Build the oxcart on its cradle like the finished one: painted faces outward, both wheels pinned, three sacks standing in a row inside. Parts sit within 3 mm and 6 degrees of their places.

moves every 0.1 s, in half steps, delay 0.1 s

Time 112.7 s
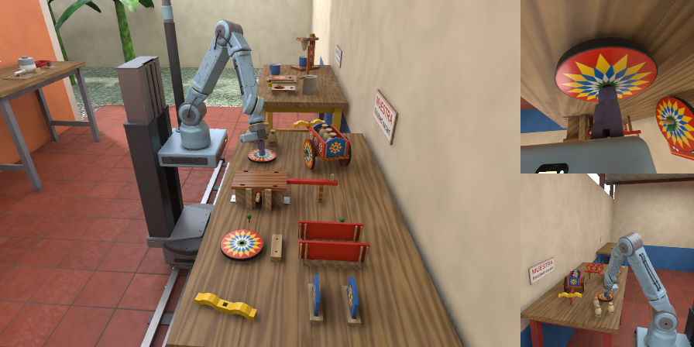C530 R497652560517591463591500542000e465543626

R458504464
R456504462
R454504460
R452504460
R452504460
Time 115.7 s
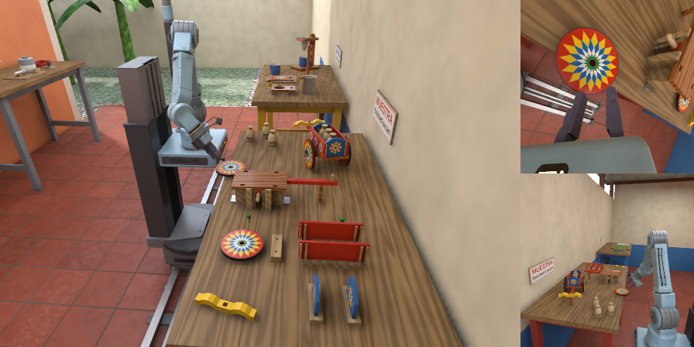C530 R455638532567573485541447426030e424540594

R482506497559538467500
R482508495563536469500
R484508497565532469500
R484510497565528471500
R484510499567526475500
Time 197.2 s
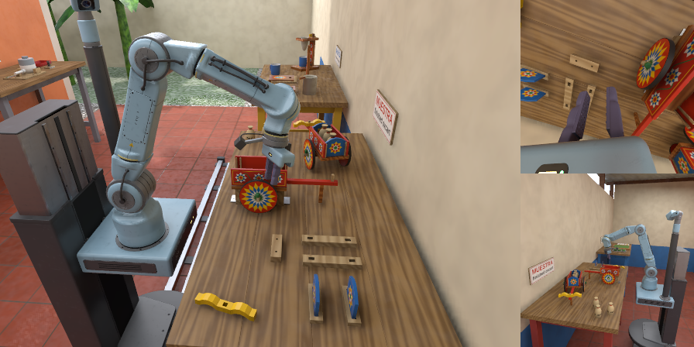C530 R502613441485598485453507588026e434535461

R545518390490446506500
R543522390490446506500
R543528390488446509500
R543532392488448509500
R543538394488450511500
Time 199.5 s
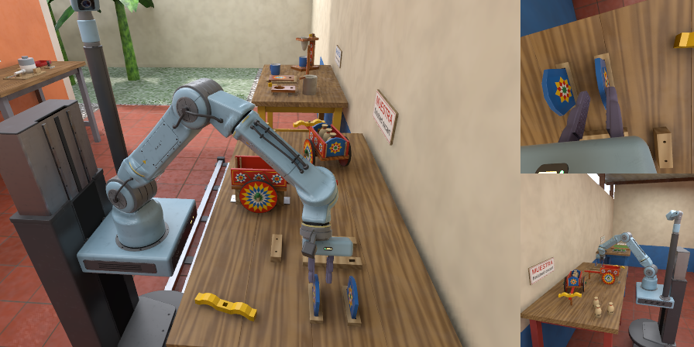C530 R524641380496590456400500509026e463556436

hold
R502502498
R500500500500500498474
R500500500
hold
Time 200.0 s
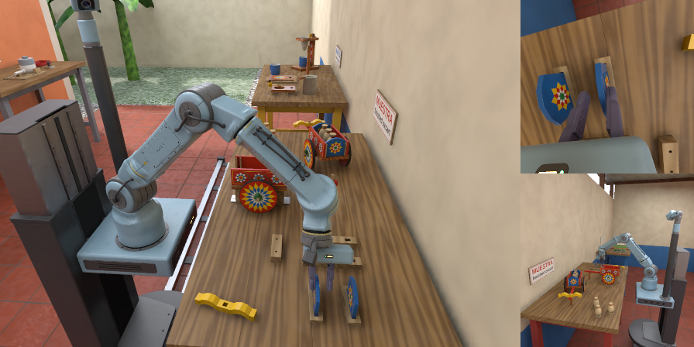C530 R525644379496590456400501509024e464558434

hold
hold
hold
hold
hold
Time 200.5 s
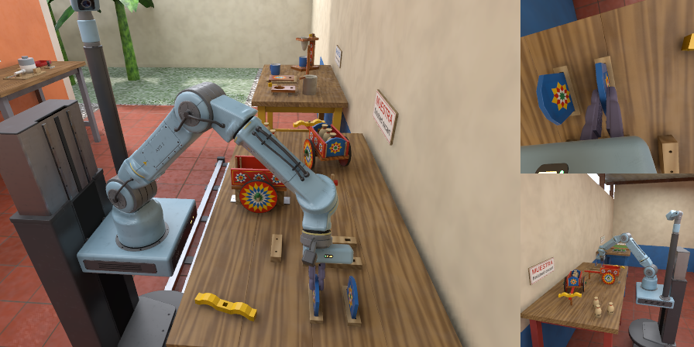C530 R525644379497590456400501509007e464558434

R500484500
R500464502
R497442512
R495430526502500500500
R493422554502500496500
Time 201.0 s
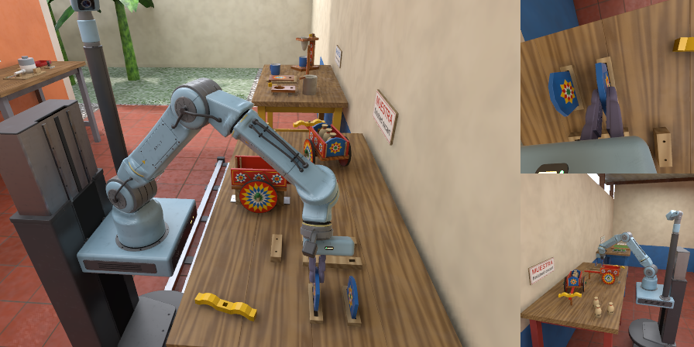C530 R524637380497590456400501509007e461555436

R488422581502500494500
R485430597502500494500
R483440605502500494500
R483448609504500492500
R483454611504500492500
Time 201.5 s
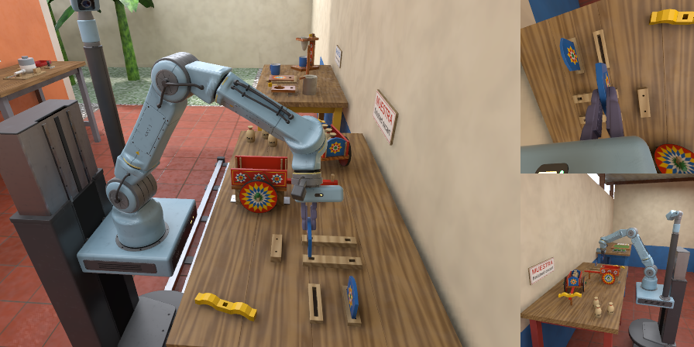C530 R521616405503590457401507509007e445541451

R483458615504500492500
R484462617504500492500
R482468617504498492500
R482472617504498492500
R482474619504500492500
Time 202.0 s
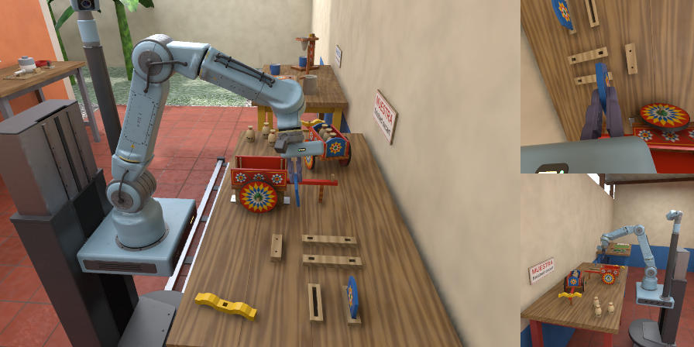C530 R517606434510591460401515509007e434535460

R484480619504500492500
R484486621504500492500
R482492619504500492500
R483504609504500492500
R486514595504500494500
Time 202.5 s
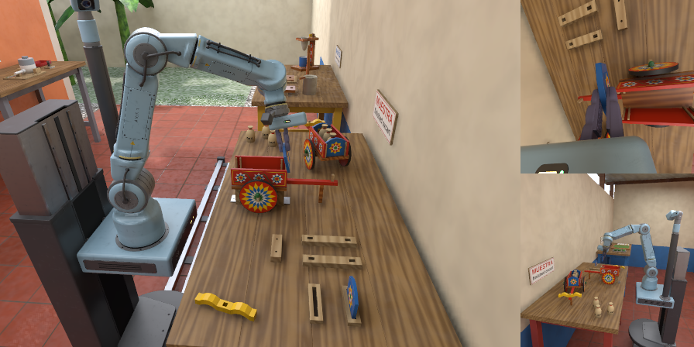C530 R512601470519591463403524509007e427533469

R491522563502500496500
R496522532
R499516512
R500508504
hold
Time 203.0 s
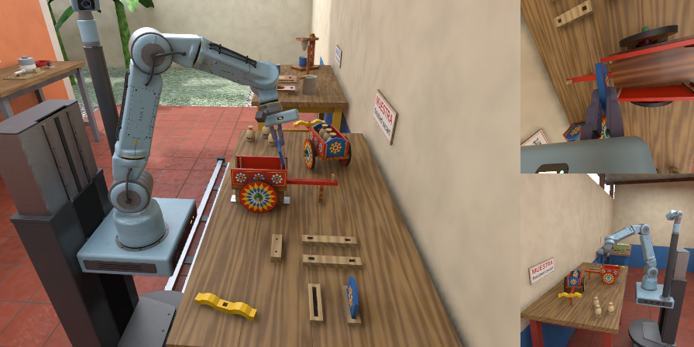C530 R511606482521591464404526509007e428533472

R500500500
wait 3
R500506498
R500512498
R500514498
R500510498
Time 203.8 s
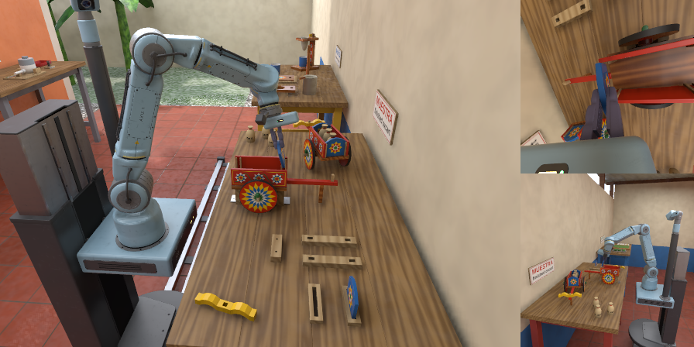C530 R511608482521591464404526509007e429533472

R500506498496502500500
R500504500490502500500
R502506504484504501500
R502506506484504501500
R500506506490502504500
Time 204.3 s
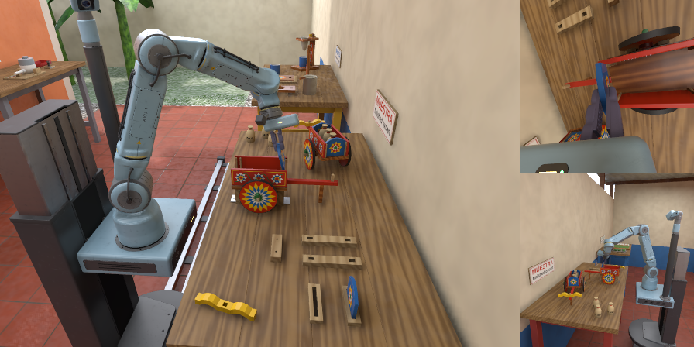C530 R511609483520587456404526509007e431534473

R498502504498500510500
R504504502503500520500
R510504500503500526500
R508504500503500518500
hold
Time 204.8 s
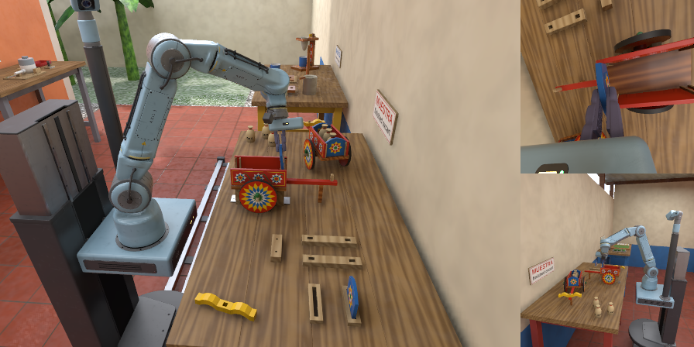C530 R512611483506589455401511509007e438537475

hold
hold
R506508500501500512500
R510516500501500522500
R510528500501500516500
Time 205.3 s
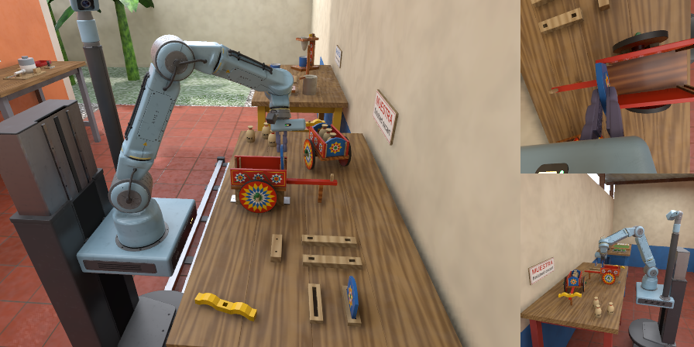C530 R513612483500590456401505509007e441538475

R502532500
R500536500
R500538500
R500530500
R500516500
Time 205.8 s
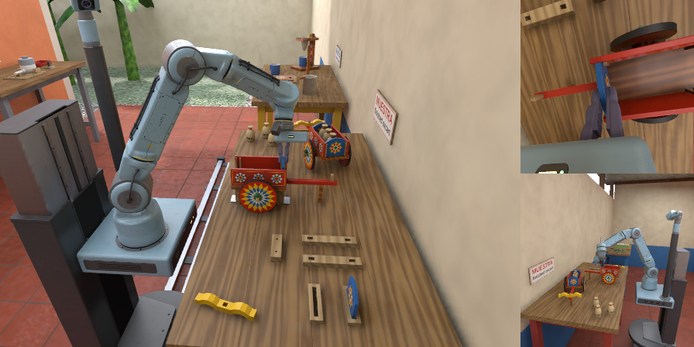C530 R514621483496590456400500509007e448542476

R500508500
hold
hold
R500500500500500500510
hold
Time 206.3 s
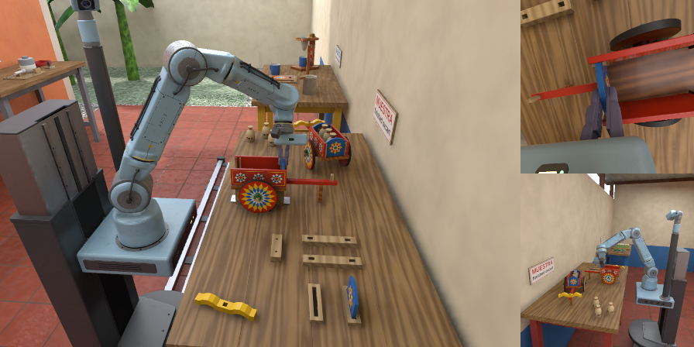C530 R514622483496590456400501509007e448542476

hold
hold
hold
hold
R498486508
R499470514
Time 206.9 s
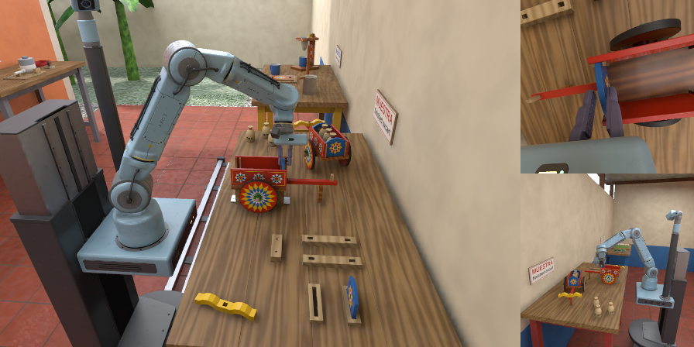C530 R514622483496590456400500509017e448542476

R501458512
R504452500
R511456469
R519466439
R530478408
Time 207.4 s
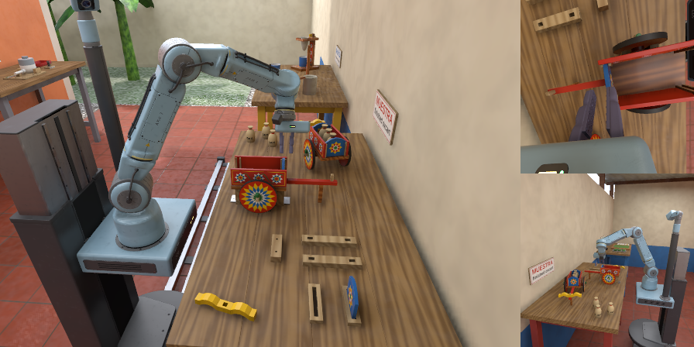C530 R515611481497590456400501509017e445540476

R535486394498500500509
R535496388
R535504384
R537508384
R537512386
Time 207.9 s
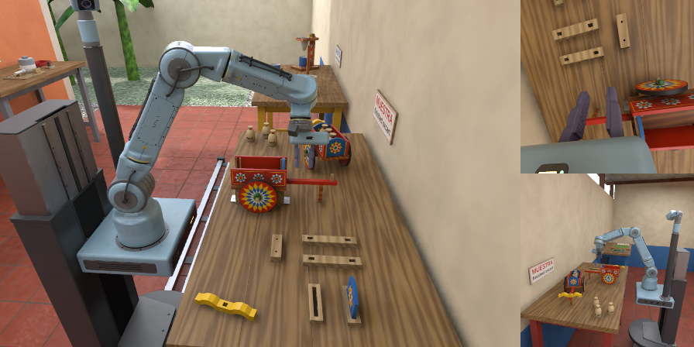C530 R524609450496589455400500510026e447541467

R535514388498500500500
R535518386
R535522386
R535526388
R535530390
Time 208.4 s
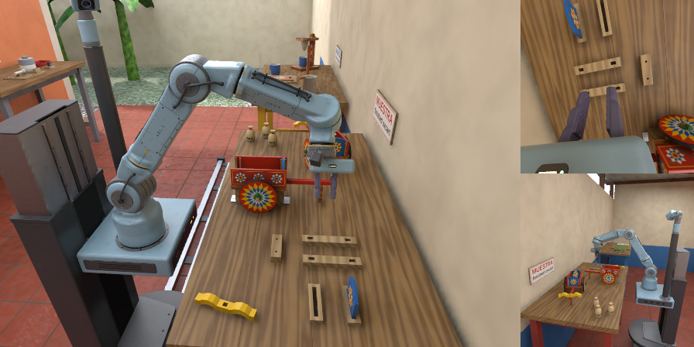C530 R534614416496589454400500510026e459549453

R535534392e539542442
R533540394e539546440
R531548398498500498500e539552444
R528556415
R521560431
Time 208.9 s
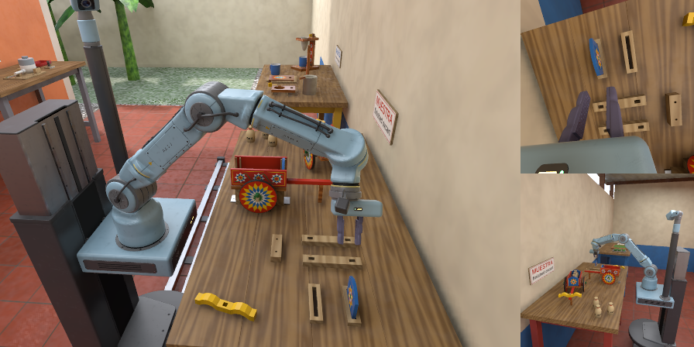C530 R542625390496589454400500510026e468559440

R514548459
R507534482
R502518494
R500508498
R500502500
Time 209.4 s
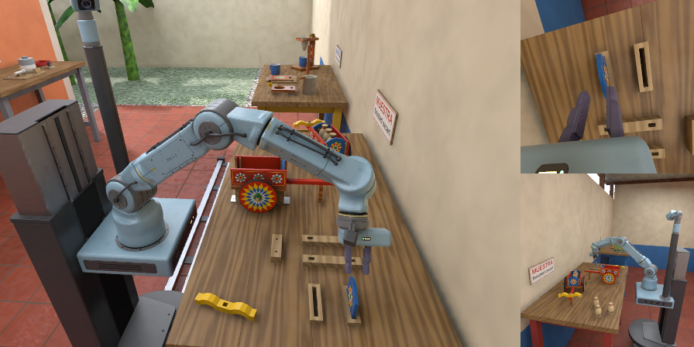C530 R544635381496589454400501510026e473568433

hold
hold
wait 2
R502512496
R502524490
R499532484
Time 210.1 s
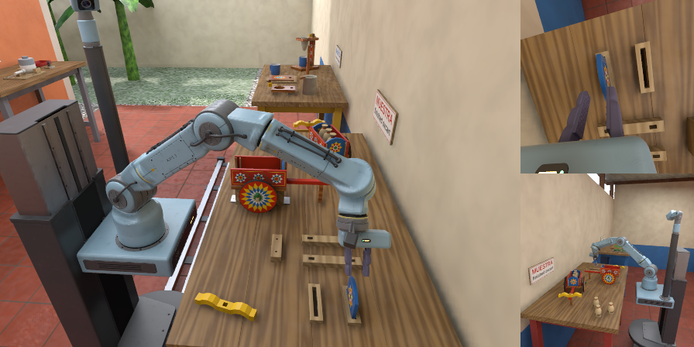C530 R544638380496588454400501510026e474569433

R497534482
R501528484
R503518488
R502508494
hold
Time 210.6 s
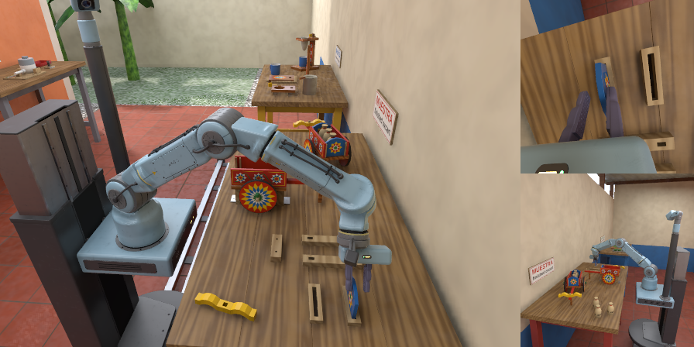C530 R544644377496588454400501510026e475572430

hold
R500500500500500500474
hold
hold
hold
hold
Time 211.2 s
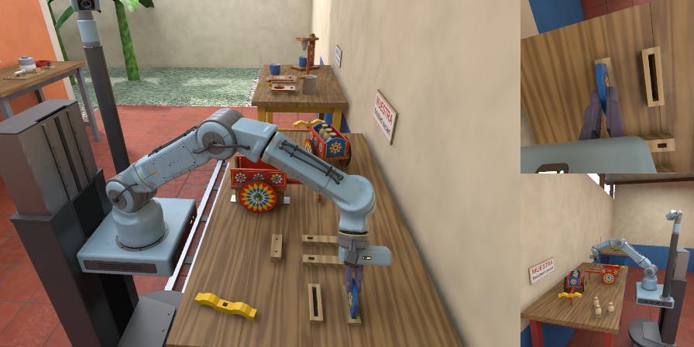C530 R544644377496588454400501510008e475572430

hold
hold
hold
R500484502
R500466502
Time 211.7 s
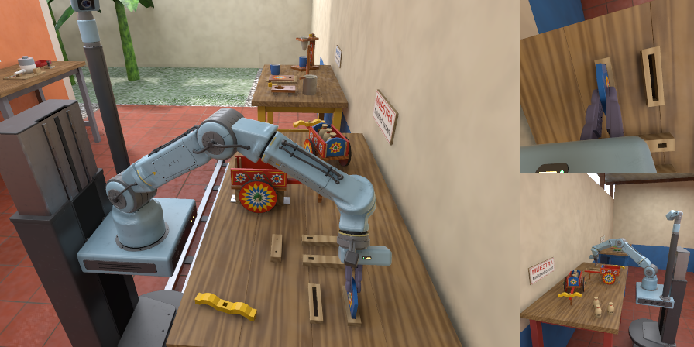C530 R544644377496588454400501510007e475572430

R494448508502506498500
R487438519504514492500
R474428539507528484500
R461426560513542475500
R451432574517554469500
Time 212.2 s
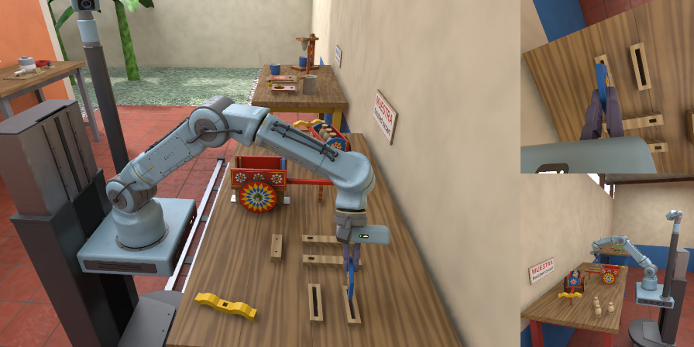C530 R541629382497590457403507521007e470564434

R444440585519562469500
R442450589521566471500
R442456593523570471500
R440462593525572473500
R440464595525572477500
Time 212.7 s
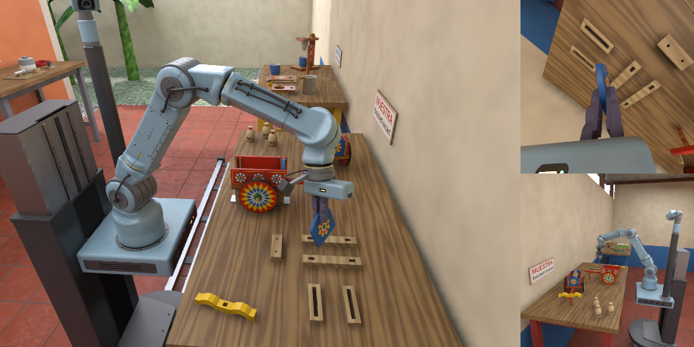C530 R525613407505596474442524578007e446542448

R440468593525572479500
R440472591527572481500
R440474591529572485500
R442476593529572489500
R440478595532572490500
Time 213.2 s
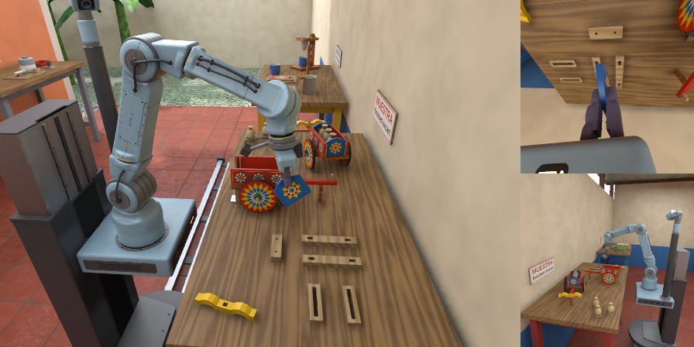C530 R511605430512599491502509600007e429533456

R438480593534572492500
R440484591534572496500
R442486595534572500500
R442490593534570502500
R440492593536570504500
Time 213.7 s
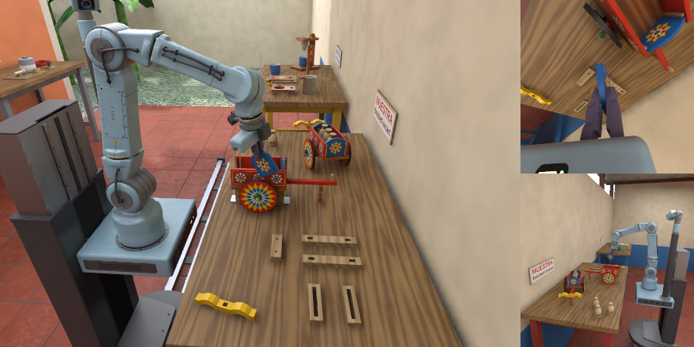C530 R493600459520597512570477568007e403529464

R440496593538568506500
R440504593539568510500
R446514583535562512500
R455524570531552513500
R472526545520532507500
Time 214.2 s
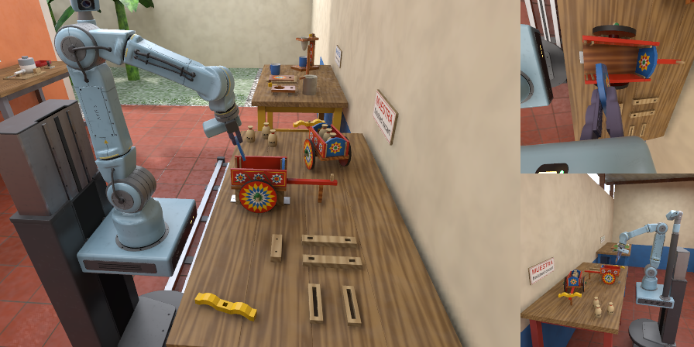C530 R478601483527592529596471505007e386530468

R487522523510516504500
R494514510
R498508504502502502500
hold
hold
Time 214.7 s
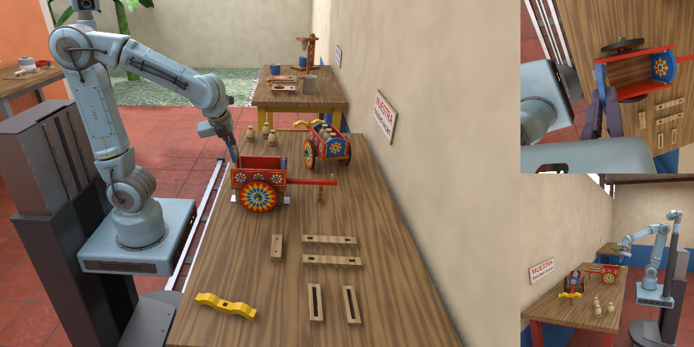C530 R475605488528590533596474491007e385530468

hold
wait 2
R498506502
R498512502
R498512502
R500510502
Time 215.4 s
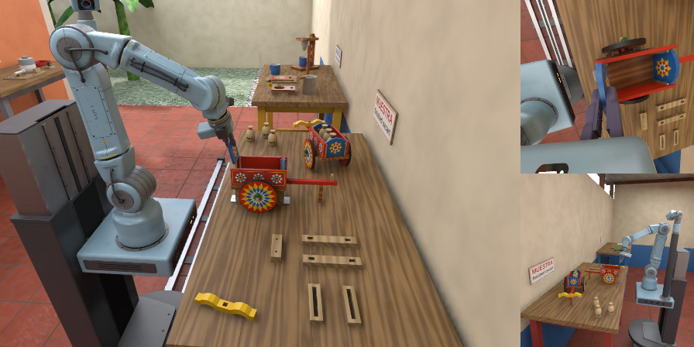C530 R475607488527590533596474491007e386530468

R500508502504500498500
R502504500510498498500
R500504494514496499500
R500506492516496499500
R498504494510498504500
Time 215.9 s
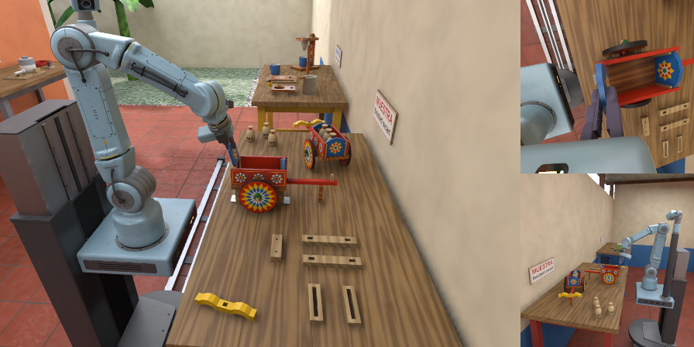C530 R475609488528587541596474491007e387529467

R498502498504500510500
R506504498501500518500
R510508498501500526500
R510506500501500520500
hold
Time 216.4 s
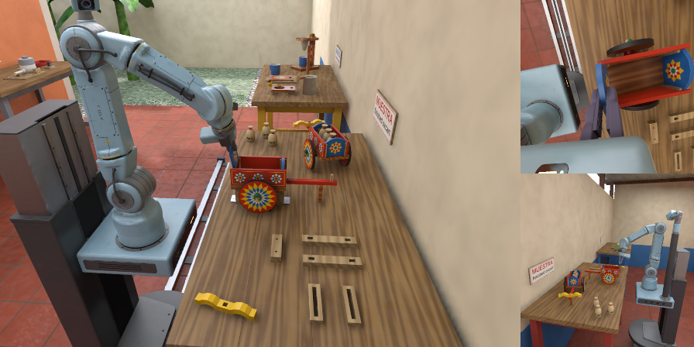C530 R476610487516588544599486490007e394529466

R498498500
hold
R500502500
R506508500503500512500
R510518500503500522500
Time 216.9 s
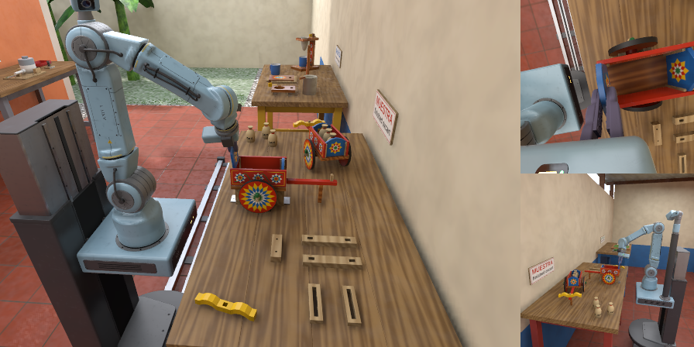C530 R476610487514588545599489490007e396529466

R508528500501500516500
R502532500
R500538500
R502538500
R500528500
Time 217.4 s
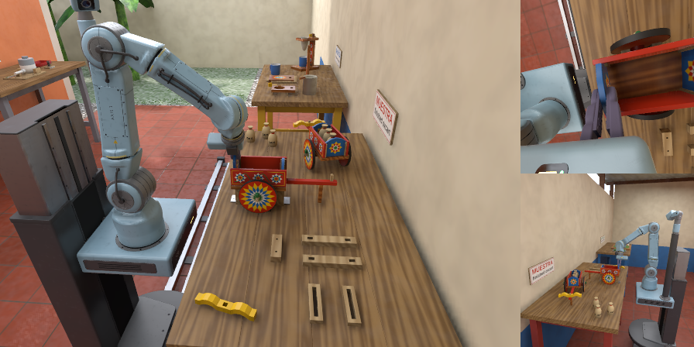C530 R478618487505589546600500490007e407529465

R500516500
hold
R500502500
hold
hold
R500500500500500500510
